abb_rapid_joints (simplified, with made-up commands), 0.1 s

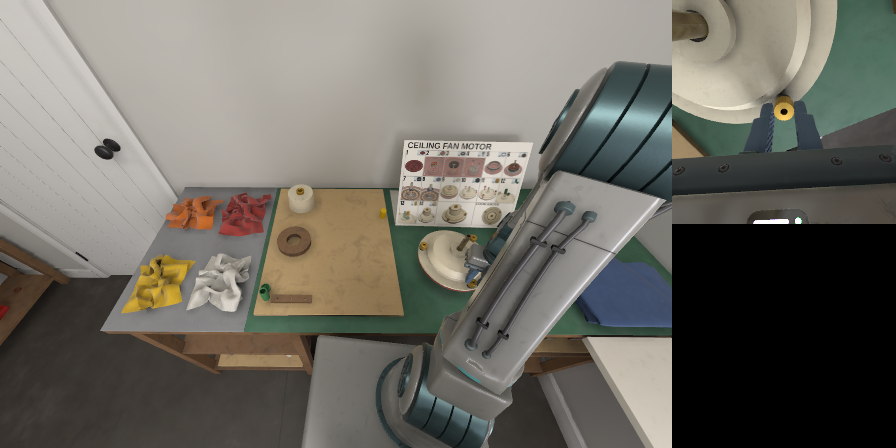R joints 19 19 -16 134 11 28 -27, 356 -191 91, 0 0 -100, -29 -96 0, 21. Torso joints 530. Base. Camera 0 158 716, 64 7 -77, 10 -99 0
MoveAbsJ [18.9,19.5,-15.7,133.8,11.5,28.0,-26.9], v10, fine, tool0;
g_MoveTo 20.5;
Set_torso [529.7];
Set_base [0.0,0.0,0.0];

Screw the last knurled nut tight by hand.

MoveAbsJ [18.8,19.5,-15.7,133.7,11.5,28.0,-26.8], v10, fine, tool0;
g_MoveTo 35.5;
